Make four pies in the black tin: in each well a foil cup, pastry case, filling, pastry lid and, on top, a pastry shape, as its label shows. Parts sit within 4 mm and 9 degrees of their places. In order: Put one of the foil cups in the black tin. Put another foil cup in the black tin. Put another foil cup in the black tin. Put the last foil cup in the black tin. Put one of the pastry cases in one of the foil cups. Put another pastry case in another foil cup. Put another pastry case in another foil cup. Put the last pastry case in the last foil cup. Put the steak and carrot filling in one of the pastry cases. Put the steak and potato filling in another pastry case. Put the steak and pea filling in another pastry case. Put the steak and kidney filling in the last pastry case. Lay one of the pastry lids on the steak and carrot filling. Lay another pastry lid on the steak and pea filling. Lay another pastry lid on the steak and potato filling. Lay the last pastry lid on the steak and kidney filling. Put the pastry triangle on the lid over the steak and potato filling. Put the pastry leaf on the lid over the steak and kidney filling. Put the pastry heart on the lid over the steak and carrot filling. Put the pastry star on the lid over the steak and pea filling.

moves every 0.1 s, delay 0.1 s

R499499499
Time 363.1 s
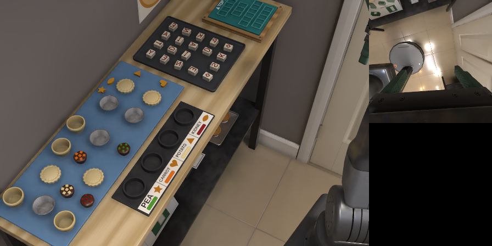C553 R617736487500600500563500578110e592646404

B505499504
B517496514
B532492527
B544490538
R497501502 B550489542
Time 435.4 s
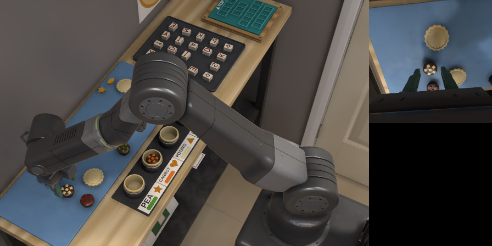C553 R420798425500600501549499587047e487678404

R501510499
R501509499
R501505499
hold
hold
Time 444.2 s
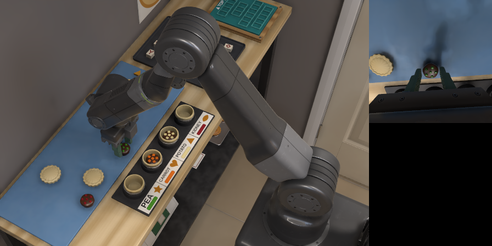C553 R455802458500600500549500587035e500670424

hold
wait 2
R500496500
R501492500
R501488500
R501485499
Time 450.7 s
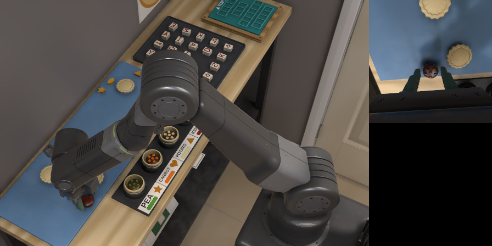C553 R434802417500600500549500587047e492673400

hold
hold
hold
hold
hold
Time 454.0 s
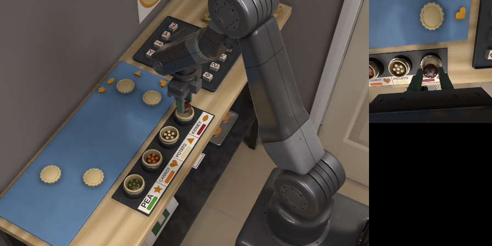C553 R498793488499600500549500587035e525659440

hold
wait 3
R500499498
hold
hold
hold
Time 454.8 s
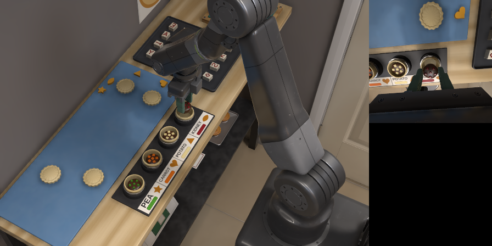C553 R498793488500600500549500587035e525659440

R501505499
R501510499
R500511500
R500509500
R501506499
R501503499500501500512
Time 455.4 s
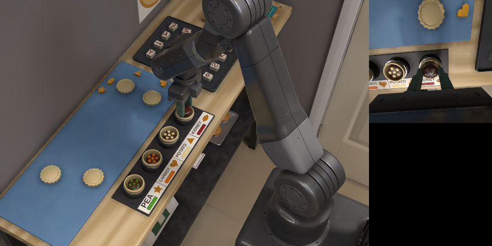C553 R498797488500600500549500587035e522662442

R500501499
hold
hold
hold
hold
R501497499
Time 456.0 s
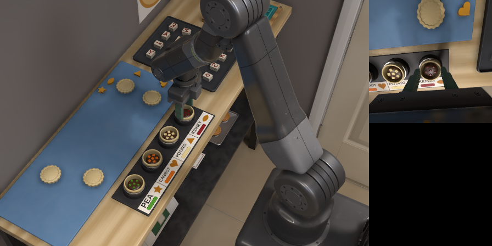C553 R498798488500600500549500587047e522662443

R500493500500499500519
R496490503
R489490507
R480492512
R471494518
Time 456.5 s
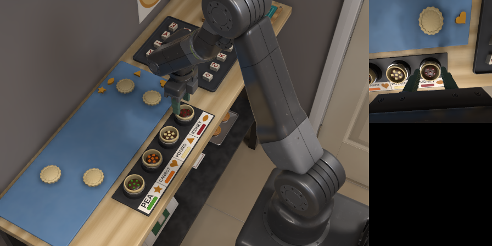C553 R494795491500600500549500587052e522662442

R463496524
R458498527
R456500529
R455500529
R457500528
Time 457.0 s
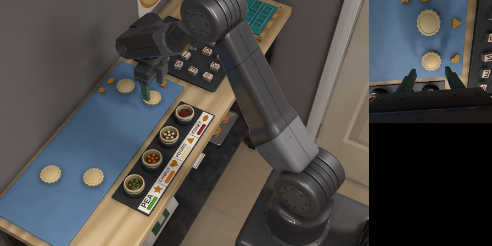C553 R472794505500600500549500587066e512671448

R460502526
R466505521
R474508516
R485510510
R494509504
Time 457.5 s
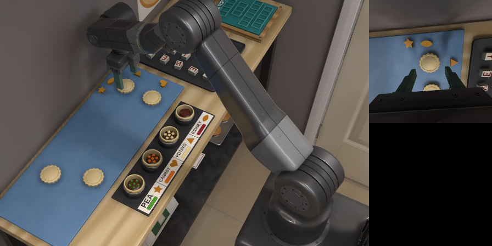C553 R454797517500600499549500587066e501685456

R499505501
hold
hold
hold
R500504498500507500500
R500509497500512500500
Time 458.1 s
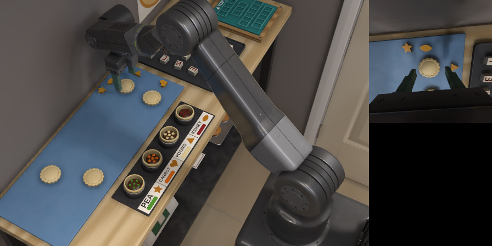C553 R453799518500600500549500587066e500688457

R500511497501509500500
R500510498
R500507499500500500500
R501504499
R501501499
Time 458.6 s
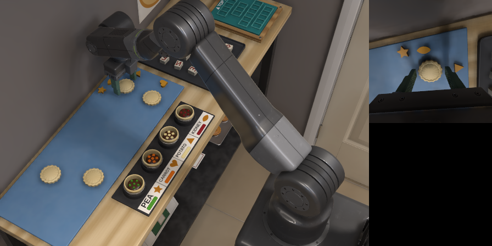C553 R452804518500600500559500581066e498691458

hold
R501499499500500500480
hold
hold
hold
R500499499
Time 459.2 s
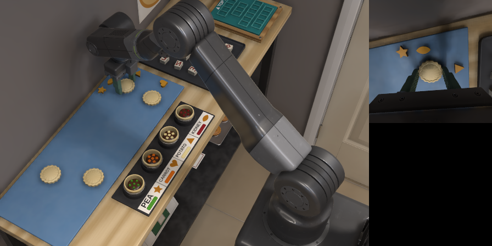C553 R453805518500600500559500581053e498691458

hold
hold
hold
hold
R501496499
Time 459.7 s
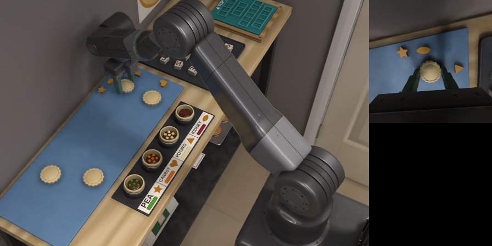C553 R452805518500600500559500581048e498691458

R501492499
R501487499
R501484498
R502482494
R505481486
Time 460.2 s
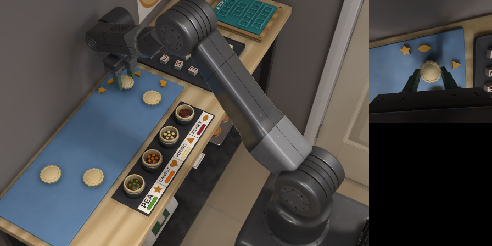C553 R453799517500600500559500581047e499688457

R509484474
R512488463
R514493457
R515497454
R516499453
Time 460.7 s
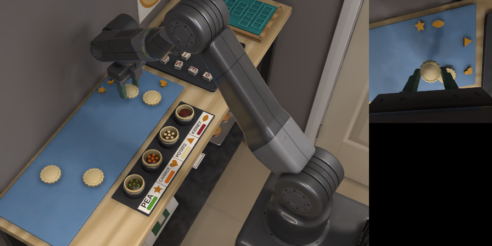C553 R458793500500600500559500581047e504676447

R516499453
R516499454
R516499454
R516499453
R516500453
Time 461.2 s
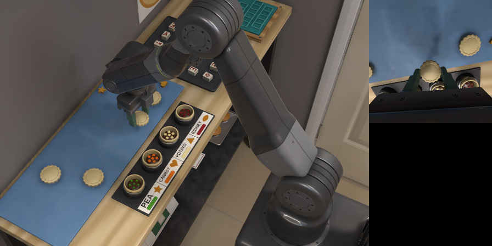C553 R467793474500600500559500581047e510665433

R515500455
R514500458
R513502464
R510503472
R507504482
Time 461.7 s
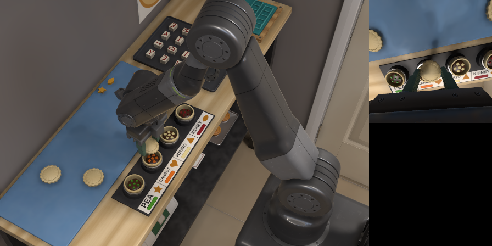C553 R474794452500600501559500581047e514658420

R504504489
R502503495
R501501499
hold
hold
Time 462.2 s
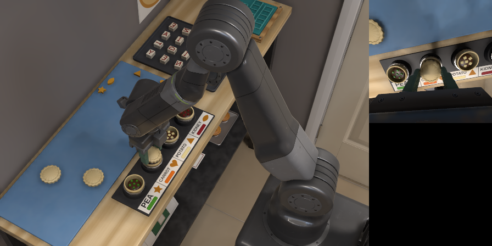C553 R475795448500600500559500581047e514658418

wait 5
R501504500
R501508501
R501507500
R501504500500500500519
hold
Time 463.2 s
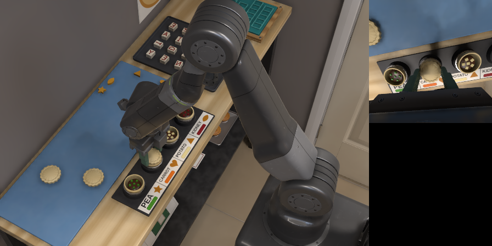C553 R475798448500600500559500581047e512659418

R501500500
hold
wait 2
R501492499
R500485499
R493483497
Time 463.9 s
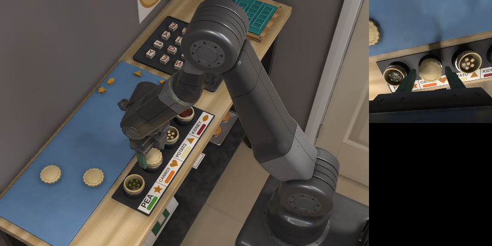C553 R475797448500600500559500581066e512659418

R484487494
R473491491500499500500
R463495488
R456498486
R453499485
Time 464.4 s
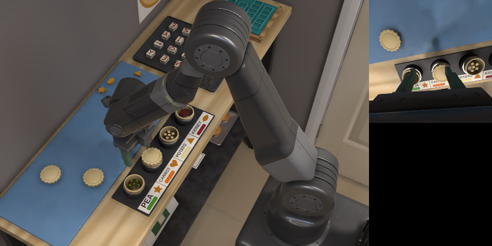C553 R464791444500600500558500581066e511659415

R454502485500499501500
R457505486
R466510489500499500500
R476514492
R488514496
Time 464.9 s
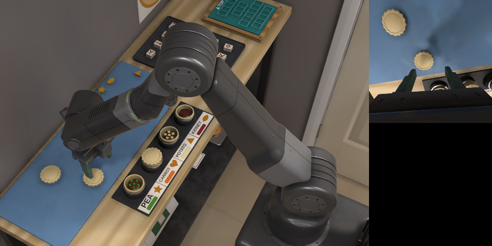C553 R440794437500600500557499582066e498668411

R496511499
R500506500
hold
hold
hold
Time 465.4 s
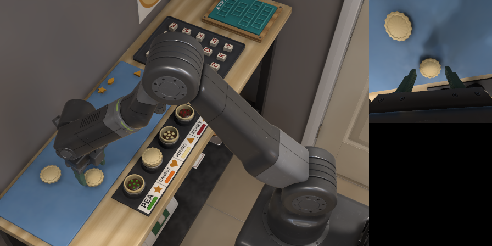C553 R436799436500600500557500582066e493672411

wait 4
R501504500500497500500
R501509500500494500500
R501510500
R502509500
R502507500
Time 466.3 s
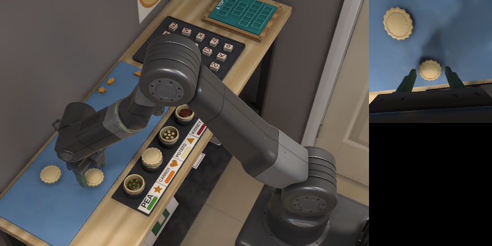C553 R436802436500600500552500585066e492674411

R501505500
hold
hold
R501499500500500501479
R501499500
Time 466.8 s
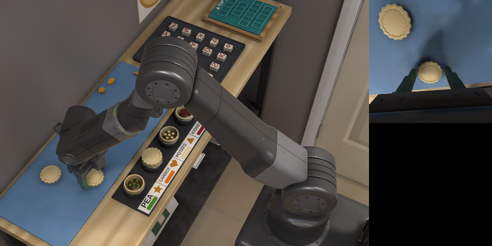C553 R436805436500600500552499585066e490675411

hold
hold
hold
hold
hold
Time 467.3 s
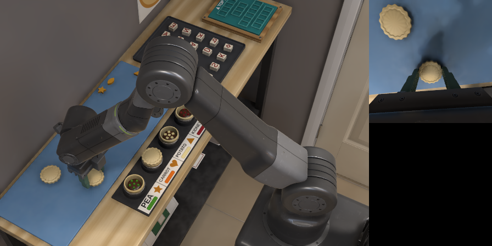C553 R436805436500600500552500585051e491675411

hold
hold
hold
R501496500
R501492500
R501488500
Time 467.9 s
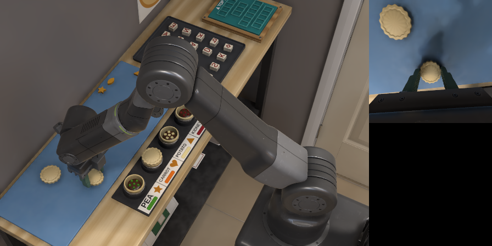C553 R436804436500600500552500585047e491675411

R502485500
R506482499
R513480497
R525483493
R536488491
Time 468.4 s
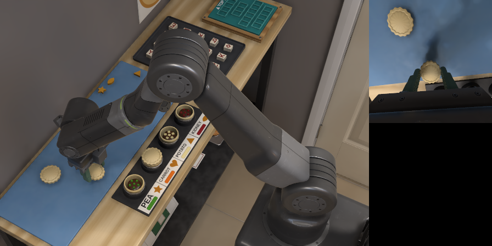C553 R439796435500600500552500585047e497669410

R542494489
R541499489
R536502491
R528503493
R519504495
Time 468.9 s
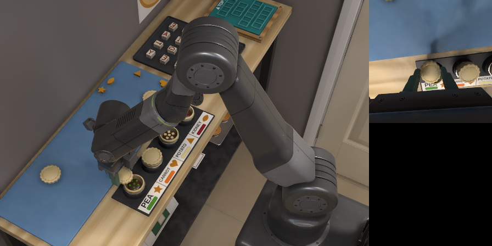C553 R459794430499600500552500585047e509660407

R511505497499500499500
R506503499
hold
hold
hold
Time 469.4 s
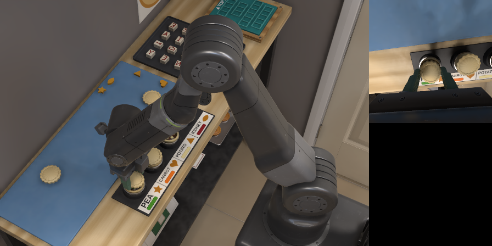C553 R464795428500600500552500585047e510659407

R500504500
R500508500
R501507500
R501503500501499501519
R501501500
R501500499500500500500
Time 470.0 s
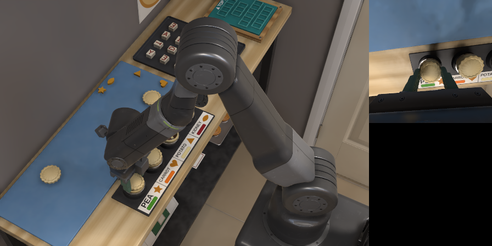C553 R464798428500600500552500586047e508660407

hold
hold
hold
R501492500
R500485501
R494484502
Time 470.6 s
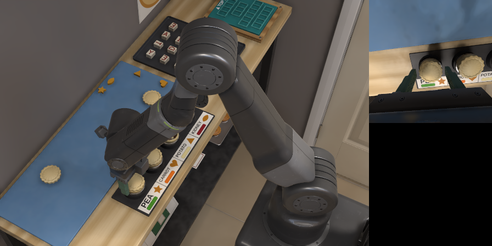C553 R464797428500600500552500586066e508660406

R486487503
R474491504
R465494506
R459498507500499500500
R456499508
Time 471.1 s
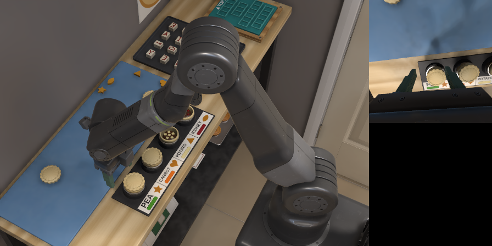C553 R453791430500600500552500586066e507661407

R455499508500499500500
R454499508
R454499508500499501500
R455500508
R457503508
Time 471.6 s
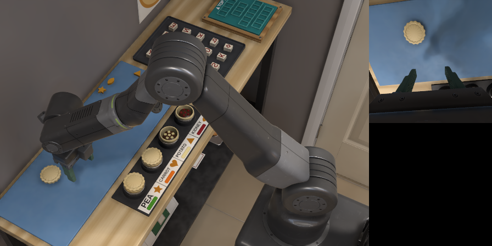C553 R428791435500600500550500586066e493672409

R460506508500499500500
R469511506
R479514504500499501500
R489513502
R496509501
